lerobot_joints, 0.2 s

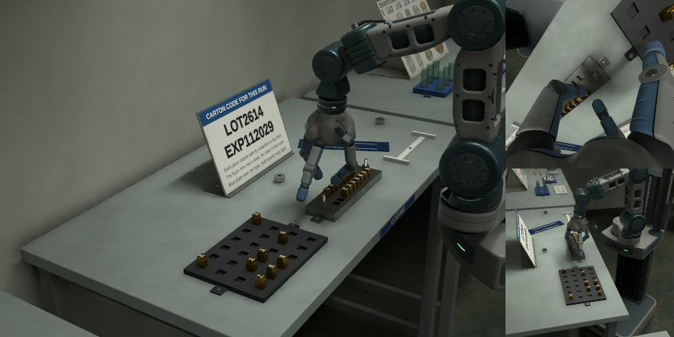R joints -43 77 -3 123 7 57 -1, 418 -81 985, 2 -10 -100, 77 -63 8, 20, tips 0 -19 157, 113 0 147, 0 20 157, -118 0 144. Torso joints 578. Base. Camera 706 1186 1604, -9 -90 -42, -99 11 -3
{"j1.pos": -43.3, "j2.pos": 77.4, "j3.pos": -3.4, "j4.pos": 122.5, "j5.pos": 7.4, "j6.pos": 56.7, "j7.pos": -0.8, "grip.pos": 12, "thumb_x.pos": 0.0, "thumb_y.pos": -19.2, "thumb_z.pos": 157.1, "index_x.pos": 113.1, "index_y.pos": 0.0, "index_z.pos": 146.8, "middle_x.pos": 0.0, "middle_y.pos": 19.8, "middle_z.pos": 157.3, "ring_x.pos": -117.9, "ring_y.pos": 0.0, "ring_z.pos": 143.6, "t1.pos": 577.7, "forward.pos": 0.0, "left.pos": 0.0, "turn_left.pos": 0.0}

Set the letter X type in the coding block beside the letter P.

{"j1.pos": -41.9, "j2.pos": 70.0, "j3.pos": 3.6, "j4.pos": 114.4, "j5.pos": 5.7, "j6.pos": 59.4, "j7.pos": 6.6, "grip.pos": 13, "thumb_x.pos": 0.0, "thumb_y.pos": -20.0, "thumb_z.pos": 157.0, "index_x.pos": 122.8, "index_y.pos": 0.0, "index_z.pos": 139.0, "middle_x.pos": 0.0, "middle_y.pos": 19.2, "middle_z.pos": 157.3, "ring_x.pos": -122.1, "ring_y.pos": 0.0, "ring_z.pos": 139.3, "t1.pos": 577.7, "forward.pos": 0.0, "left.pos": 0.0, "turn_left.pos": 0.0}
